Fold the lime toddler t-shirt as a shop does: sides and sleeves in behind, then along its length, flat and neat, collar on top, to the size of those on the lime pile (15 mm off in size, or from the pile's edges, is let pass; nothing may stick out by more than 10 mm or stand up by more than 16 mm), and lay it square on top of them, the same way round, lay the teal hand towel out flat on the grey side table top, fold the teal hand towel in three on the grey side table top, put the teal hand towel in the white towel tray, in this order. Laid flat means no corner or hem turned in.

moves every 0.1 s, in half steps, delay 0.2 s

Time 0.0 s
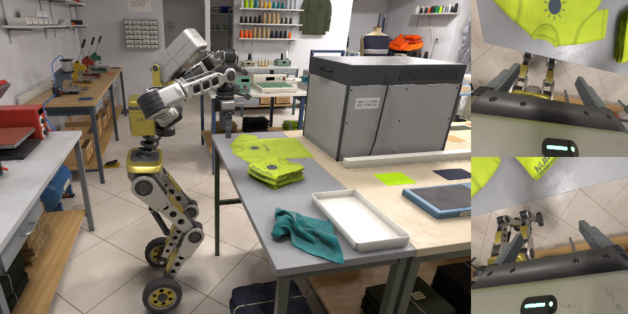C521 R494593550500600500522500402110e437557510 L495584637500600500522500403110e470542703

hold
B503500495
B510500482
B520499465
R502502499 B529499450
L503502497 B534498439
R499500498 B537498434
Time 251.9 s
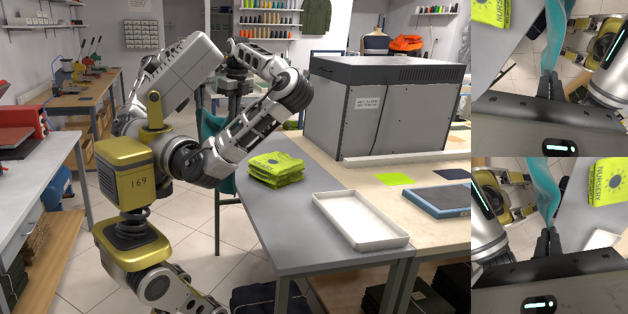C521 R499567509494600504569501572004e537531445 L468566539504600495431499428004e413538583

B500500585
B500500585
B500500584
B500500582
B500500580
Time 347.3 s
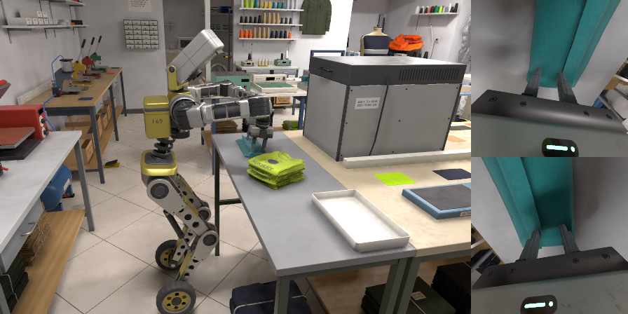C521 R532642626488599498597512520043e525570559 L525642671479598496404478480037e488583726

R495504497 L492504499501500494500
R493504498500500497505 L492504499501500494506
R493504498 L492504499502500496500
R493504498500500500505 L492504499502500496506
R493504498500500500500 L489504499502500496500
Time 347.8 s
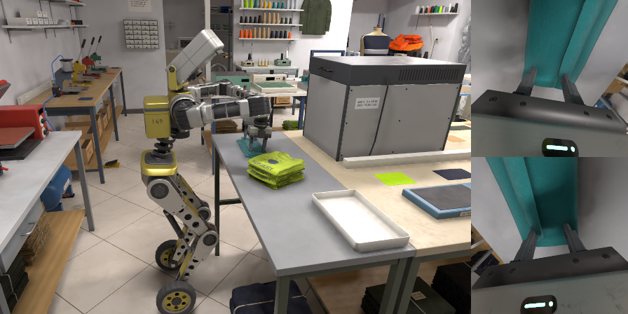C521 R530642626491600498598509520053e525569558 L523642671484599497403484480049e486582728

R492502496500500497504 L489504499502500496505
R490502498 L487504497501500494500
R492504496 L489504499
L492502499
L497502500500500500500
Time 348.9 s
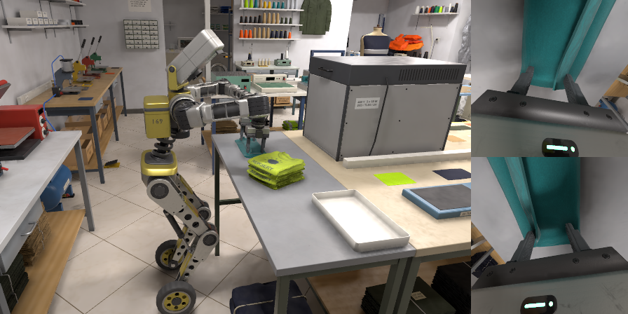C521 R528642626493600498598507520061e525568557 L520642670490599498403490480060e484581730

R500496500504500479492 L500496500504500479492
R499498498501500486500 L499498498501500486500
R497500500502500493493 L497500500502500493493
R494502499 L494500499
R492502499500500497492e498490501 L492500499500500497493
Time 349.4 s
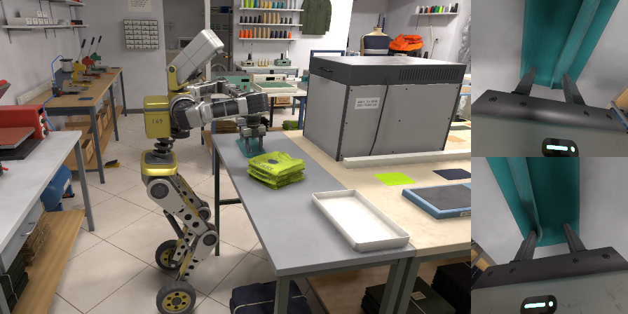C521 R528641625509600501597491521046e524566555 L520642670507600501402507480045e482580733

R487502497499500496500 L489502499500500497500
R487500497500500497492 L487502497500500497492
R490502498500500497500 L490502498500500497500
R492502496502500496494 L490500498500500497494
R490500498 L490500498500500497500
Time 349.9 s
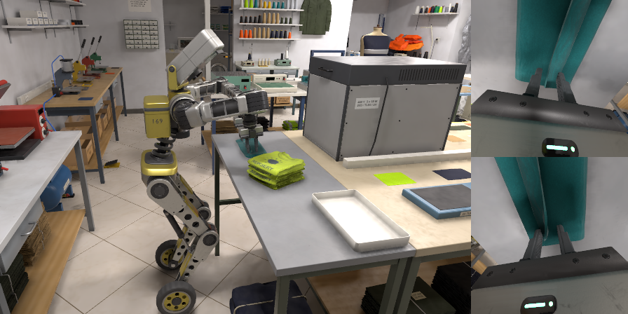C521 R525642625512599502597488520030e523564555 L518642670510599502403510480030e481580733

R493500498500500497495 L493502498500500497496
R494502499500500497500 L494502499502500499500
R494502499500500497495 L494502499502500499495
R493502498500500497500 L496500498502500496500
R496500498500500497500 L496500498
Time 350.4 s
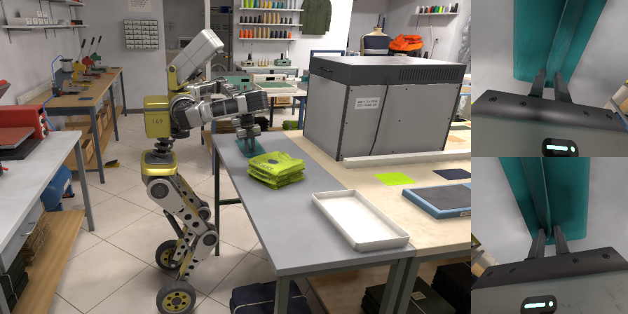C521 R523642624515599503597485520018e523564555 L516642670512599503403513480020e480579734

R497500500
hold
hold
hold
hold
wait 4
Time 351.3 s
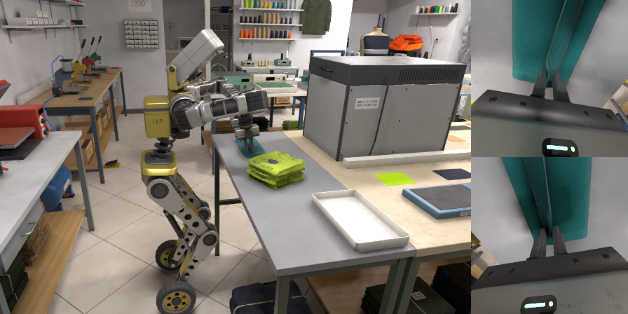C521 R522642624517599503596483520013e523563555 L515642669514599503403514480014e480579734

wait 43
R496498498497500515503 L497498500497500513503
R493496498494500531505 L492494499493500526505
R492494499493500536500 L490494498492500532500e508498491
R489494499492500538503 L489494496492500532503
R487494497493500536500 L487494497494500531500
R487496497495500532506 L485496497494502528506
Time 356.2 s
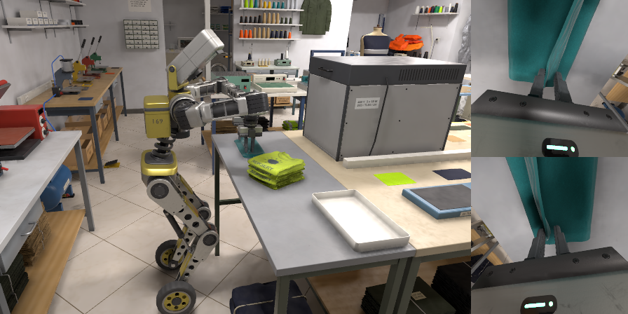C521 R520641624495600499598505520022e523565555 L513641669495600499402495479023e481579733

R485498497495500519500 L483498495497502518500
R482498497498500507506 L481498495499500508505
R478498495 L476498496
R478500495500502500506 L475500495500500503506
R481500495e497492500 L475500495498500504500
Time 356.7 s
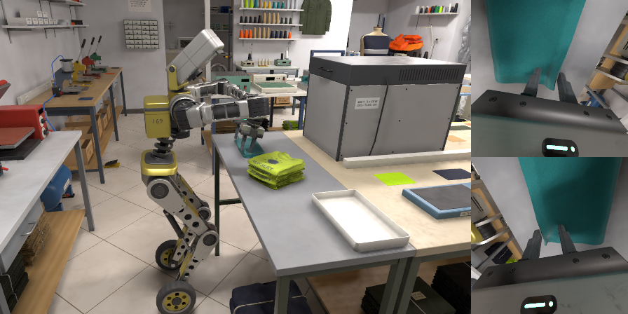C521 R516640623476597495595525520033e525569556 L508640668478597496405478481033e483581731

R481500495500500503503 L476500496498500504503
R479498496 L476500496
R481498495 L478500495500500503500
R483498495 L481498495
R483498495 L483498495
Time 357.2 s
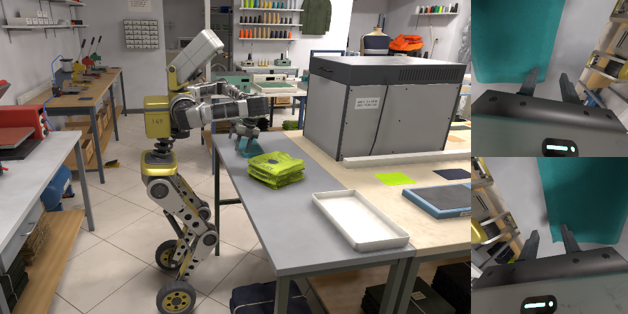C521 R510640621475597495595526519042e524568554 L501640666475597495405475481042e481582733

R489498499500500497500 L487498497500500497500
R494496499501500494500 L494496499501500494500
R501494502502500490500 L502494499502500490500
R505492503503500487497 L509492498503500487497e498484501
R511490507503500485500 L513488497503500485500e500478497
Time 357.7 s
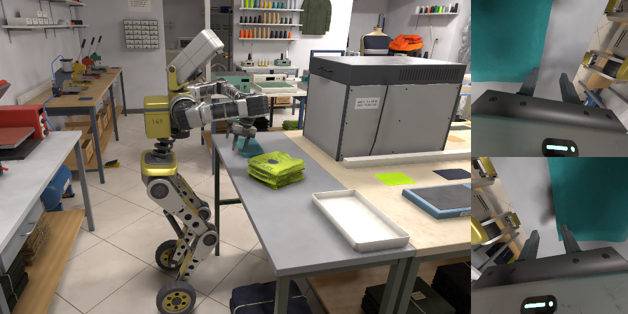C521 R508639621478597495595523519042e524567554 L499639666478597495405477481042e481581734

R516486507503500485495 L516486497503500485500
R520484509503500485500 L522486498503500485500
R526484510503500485500 L529484497503500485497
R530482512503500485500 L534480498503500485500
R533480512503500485500e495482504 L534480498503500485500
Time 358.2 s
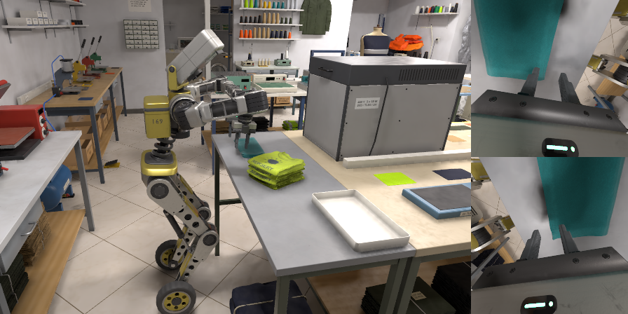C521 R512635623492600499598508520037e523563554 L503635665491600498402491480036e481577733

R522488508e495484504 L522488498502500490500
R507496502500500497500 L509496498
L503500500
hold
hold
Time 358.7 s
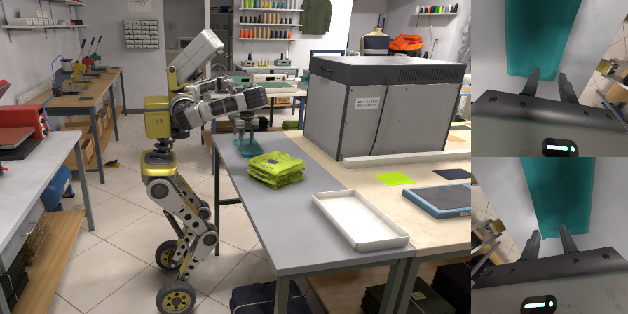C521 R517632625500600500598500520037e522560555 L509632664500600500402500480036e482574731

hold
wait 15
R516506507500500500496 L518506500500500500497
R533512515500500500494 L535512502500500500496
R535516515 L540516501
R531516513 L534516501500502500500
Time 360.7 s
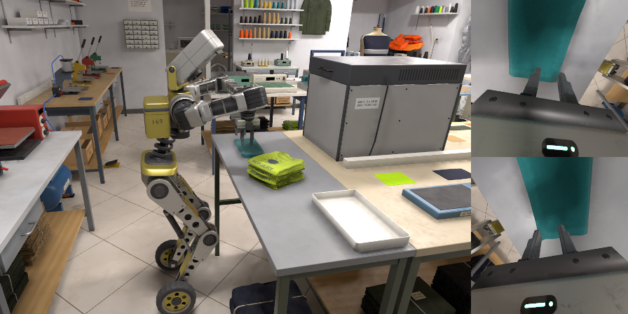C521 R519633626500600500598500520031e522560555 L512633665500600500402500480032e482575731

R524516511500502500500 L528516500
R519516508 L521516501
R512518506 L513518500
R505520503 L507518499499500498497
R503522503 L504520499
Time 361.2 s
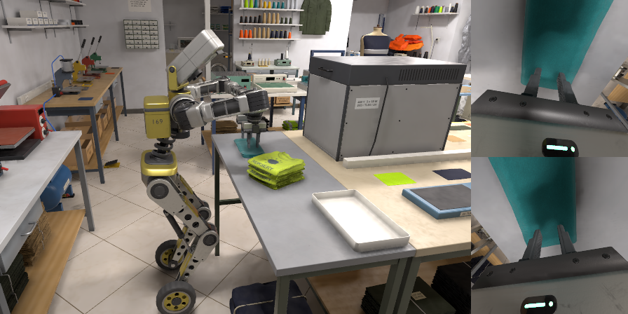C521 R526638629500600500598500519031e524564559 L520638665500600500402500481032e485578728

R503522503 L503522500
R503518500 L502518499
R502512499 L500512500
R500506500500498500497 L500508500
R500504500500496500500 L497504500500496500500
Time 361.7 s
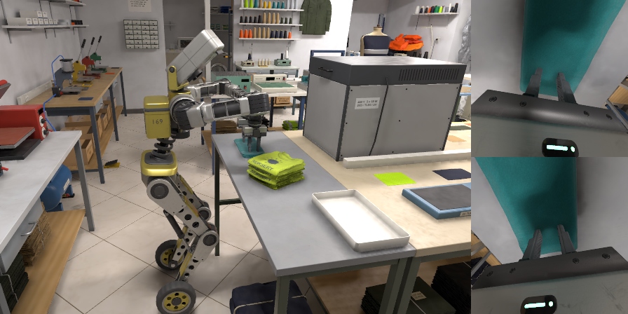C521 R527643629500600500598500519031e525567560 L520643665500600499402500481029e486581728

R500504500500496500500 L493504498
R500504500500496500500 L492502499501496502500
hold
L497502500500498500500
hold
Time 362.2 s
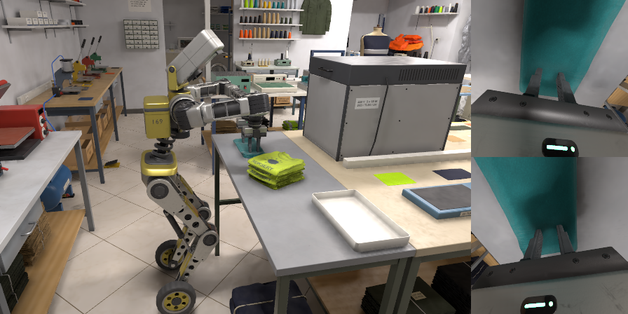C521 R527643629500600500598500522028e525567560 L519643665500600500402500478029e486581728

hold
B499500500
B491500500
B476500500
B461500501
B451500501
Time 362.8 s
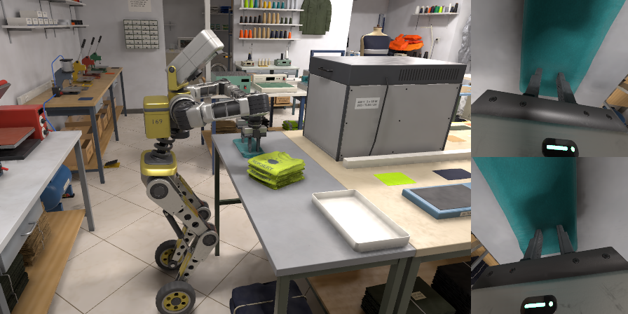C521 R526643629500600500598500522028e524567560 L518643664500600500403500478029e484581728

B448500501
B452500501
B462500501
B477500500
hold
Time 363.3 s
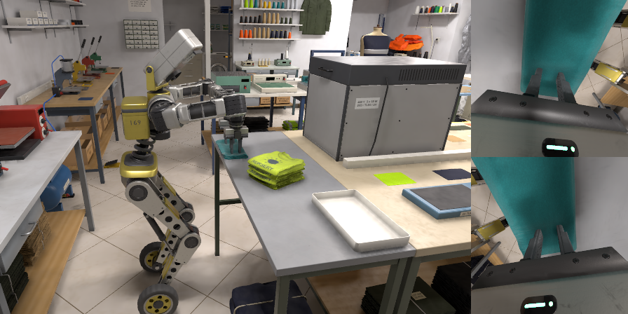C521 R500643623501600500597499522028e496567554 L492643658501600500403501477029e456581721

hold
hold
hold
hold
hold
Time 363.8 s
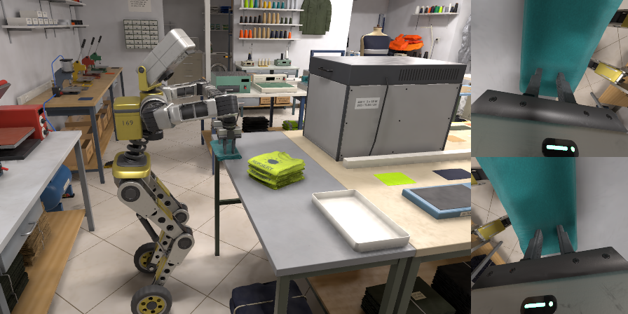C521 R496643622500600500597500522028e495567553 L488643657500600500403500477029e454581721

R500500500 L500500500
hold
hold
R500498500500500500503 L503496500500500500503
R502490499500500497507 L503490500500500497507
R500480497501500494500 L502480499501500494500
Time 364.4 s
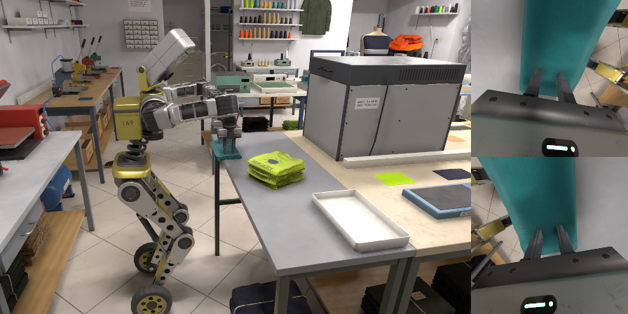C521 R496643622500600500597500522028e495567553 L488643657500600500403500477029e454581721

R500474497501500492510 L500474497502500493509
R497476497503502487500 L499478498503502487500
R492484496505502483515 L493486498505502483515
R478494495505500478500 L478494495506500479500
R462500492505500475514 L464498491507500474515
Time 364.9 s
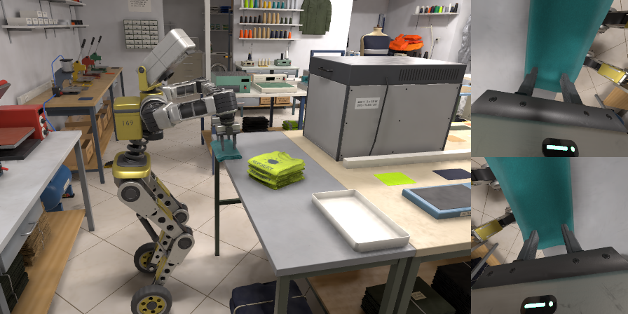C521 R496637622510599502597490521060e493563551 L488637657510599502403510478060e453577722

R457500491507500474500 L458500490506500472500
R462500492506500472507e496476514 L462502492506500472507
R478508495506500472500 L476510496506500472500
R492518499506500472505 L490518498506500472505
R499530498506500472500 L497528500507500471500
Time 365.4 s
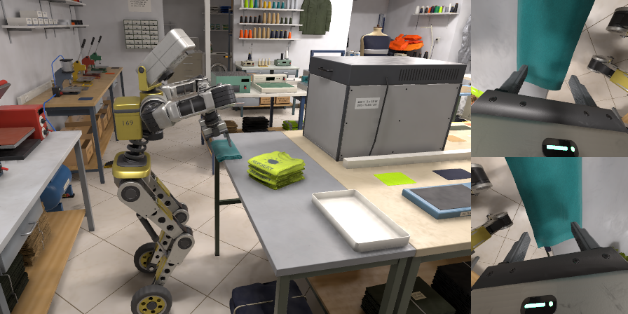C521 R487637619533594507592467521081e492559552 L479637655533594507408534479082e453576722

R500536500507500471500 L500536500507500471500e521516475
R500530500506500469500 L501530502507500471500e521516472
R501518502506500469495 L503518500507500471494e521520472
R507508502506500469500 L506508501506500469500
R510502502508500468493 L510502502508500468493
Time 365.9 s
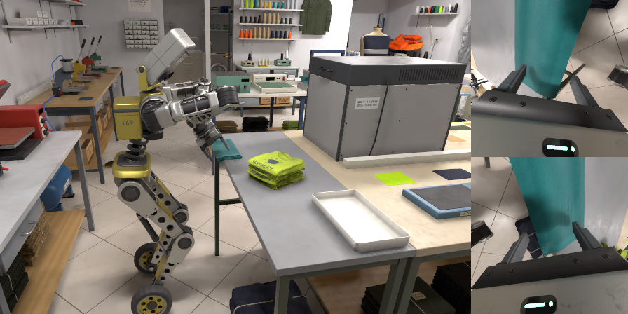C521 R486645619557581512579441518086e495563563 L478645655557581513421559482087e457579717

R510500502508500468500 L510500502508500468500
R507500502507500471495 L508498501506500469495
R506500501506500472500 L506498501506500472500
R504498502505500475500 L506498501505500475500
R503498500505500483500e494514533 L503500500505500483500
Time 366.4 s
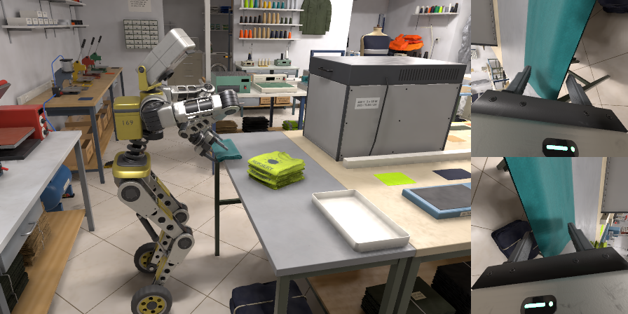C521 R489645620578560517559420513070e496570577 L481645655578560517441580486070e462585709

R503500500502500490500 L500500500502500490500
R501500502501500494500 L500500500
R500500500499500498497 L500500500502500499497
R499500498500500500497 L500502500500500500497
L500502500500500500500
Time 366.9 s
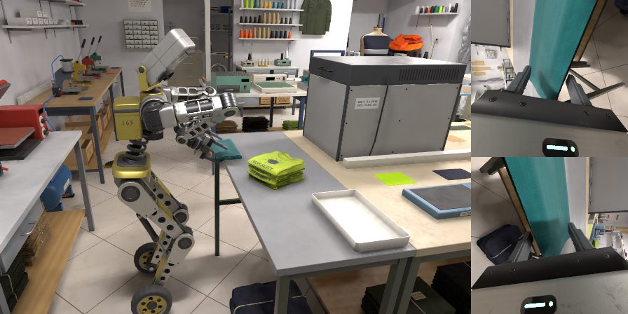C521 R489645620584550519549413511068e495574585 L481645655584550519451587489070e464589704

hold
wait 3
R503500500
hold
hold
hold
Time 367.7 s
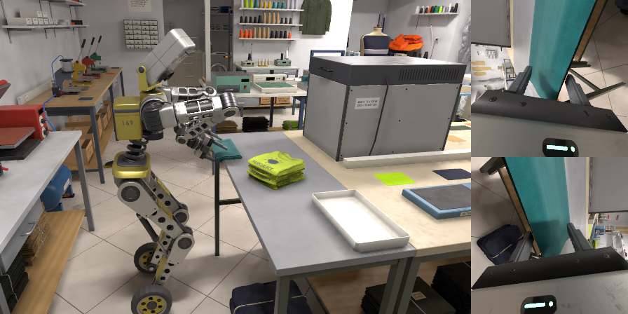C521 R489645620584550519549413511067e495574585 L481645655585550519451587489067e465589704

R498498501500500500490 L500498500500500500490
R497498500500500500479 L497496500500500500479
R496498498 L497496500
R496496498500500500490 L497496500500500500490
R494496499 L497496500
R496498501499500498490 L496498498501500502490
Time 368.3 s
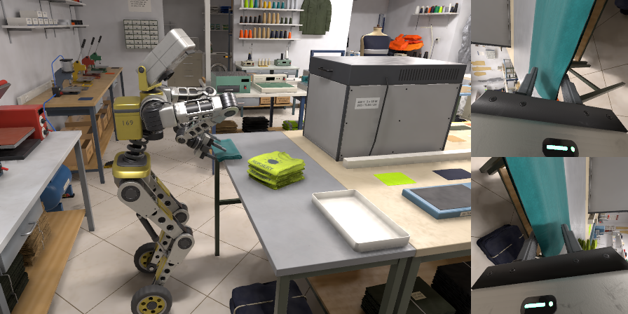C521 R489645620584550519549413511046e495574585 L481644655585550519451587489046e465589704

R497498500 L496498498
R497498500500500500491 L497498500500500500491
R496498498 L497498500
L497498500
hold
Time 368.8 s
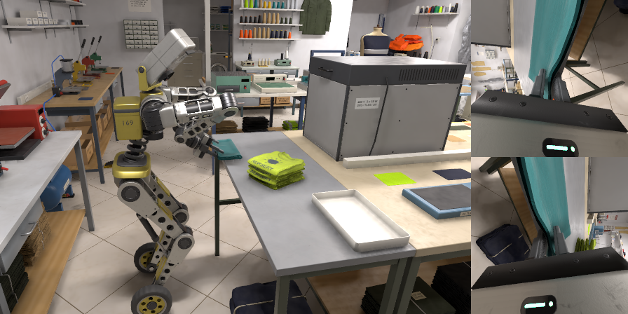C521 R488644620585550519548413511017e495574585 L480644655584550519451586489017e465589703

R500498500
R500498500500500500491 L500500500500500500491
R500500500500500500491 L500500500500500500491
R500500500500500500495 L500500500500500500495
R500500500500500500495 L500500500500500500495
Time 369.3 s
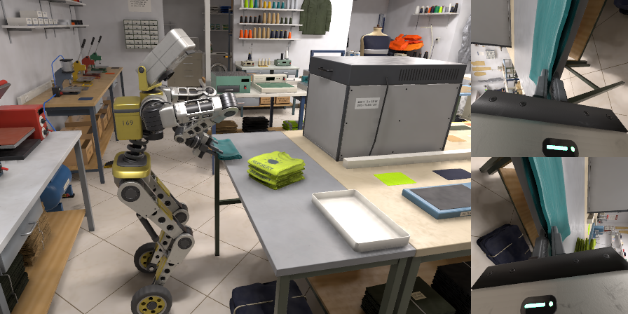C521 R487643620585550519549413511009e495574585 L480643655584550519451586489009e465589703

L500500500500500500495
hold
hold
hold
hold
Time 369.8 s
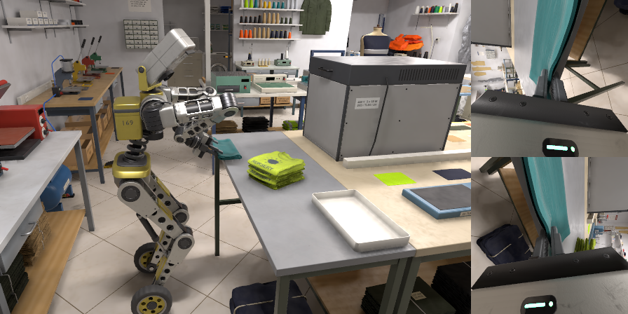C521 R487643620585550519549413511007e495574585 L480643655584550519451587489008e465589703

hold
R500500500 L500500500
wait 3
R500496500500500503500 L500496500500500503500
R503492500498500507500 L503490500499500506500
R510484502496500511500 L507484502498500510500e494470518
R515476506496502514500 L513474503496500514500
R518466506497502518500 L517464505495500519500
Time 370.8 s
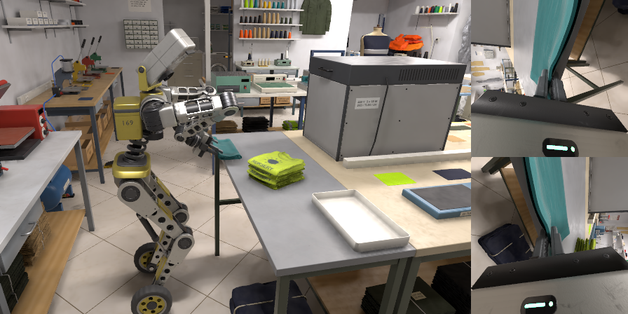C521 R488642620583553518552415512007e495570582 L480642655583553519448585489008e464585705

R519456505496500521500 L521458506496500521500
R520448502497498518500 L522450505497500515500
R523444502499498511500 L524444504496500511500
R528438506499500506500e476450445 L526440507
R531434506e473454455 L529434507
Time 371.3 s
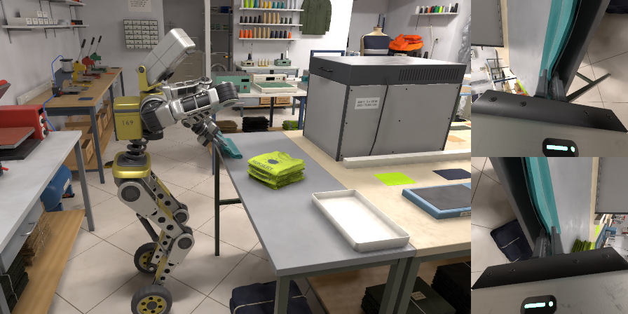C521 R492632621574565516564424515007e493558567 L484632656574565517437576486008e459576714

R532432508e475462456 L532432508
R533430506e474468459 L532430508
R535432508e477472465 L535432508502500499500
R535432508500500497500 L535432508
R535432508502500496500 L535434508500500497500
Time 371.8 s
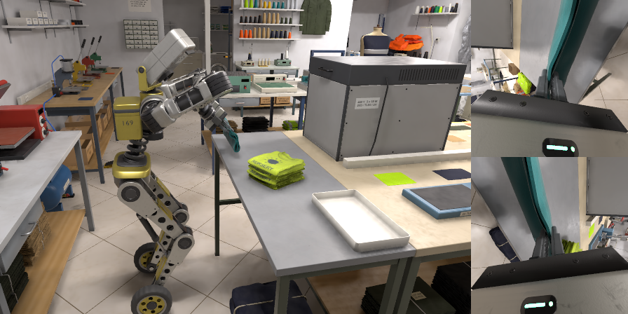C521 R501614623572567516566426515007e487547554 L492614658573567516435574485008e452565720

R535434508502500496500 L536434509
R535440508 L535440508500500497500
R531450506500500497500 L531448506502500496500
R521464504 L521462504
R513478503 L513478503
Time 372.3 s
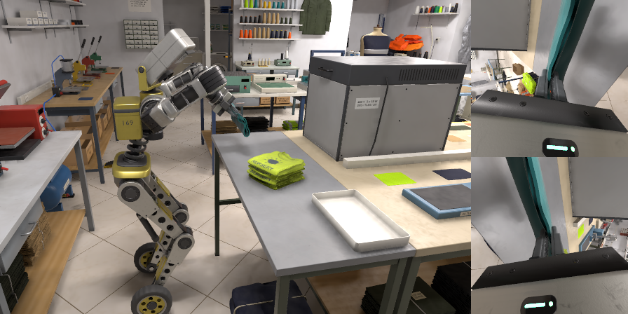C521 R511595625574565517564424514007e481542546 L503595660574565517436576486008e447557722

R507490502
L501498502
hold
hold
hold
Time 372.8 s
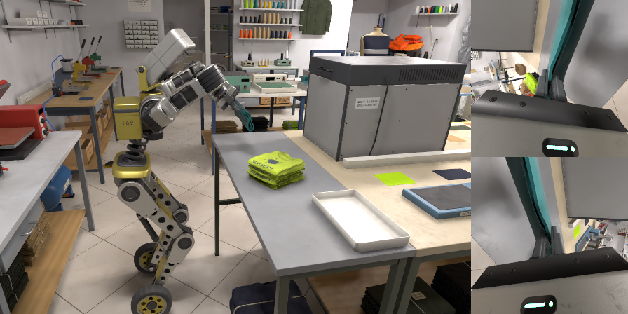C521 R513591626574565517563424514007e481542546 L505591661575564517437577486008e447556721

hold
hold
hold
hold
hold
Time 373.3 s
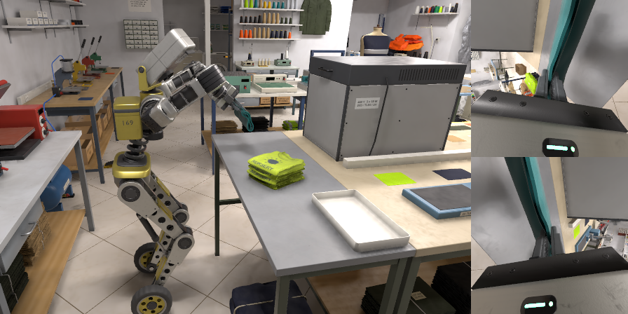C521 R513591626574565517563424514007e481542546 L505591661575564517437577486008e447556722

hold
hold
hold
hold
hold
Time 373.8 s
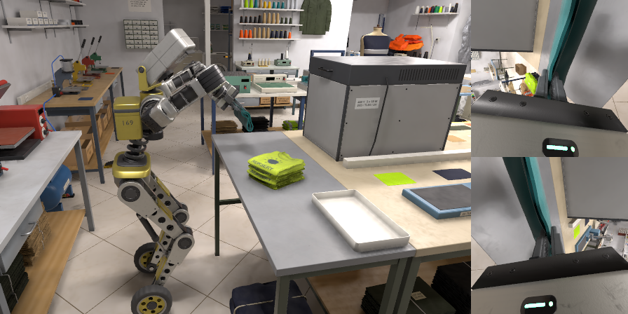C521 R513591626574565517563424514007e481542546 L505591661575564517437577486008e447556722

hold
hold
hold
hold
hold
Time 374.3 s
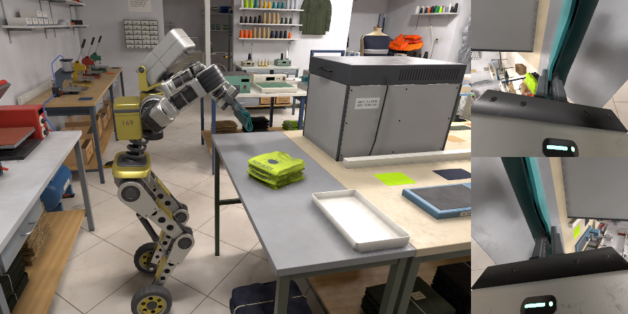C521 R513591626574565517563424514007e481542546 L505591661575564517437577486008e447556721

hold
hold
hold
hold
hold
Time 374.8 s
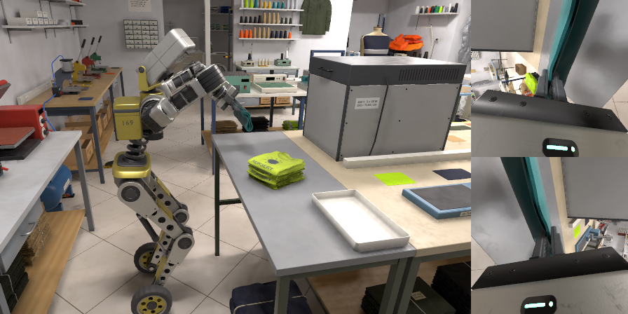C521 R513591626574565517563424514007e481542546 L505591661575564517437577486008e447556721

B500500498
B500500494
B500500488
B500500481
B500500473
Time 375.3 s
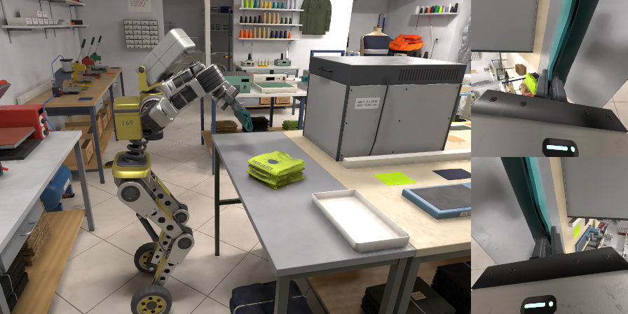C521 R513591625575565516563424514007e480542545 L506591660575564516437577486008e447556721

L500500497 B500500467
R499500498 B500500461
B500500455
B500500449
B500500444
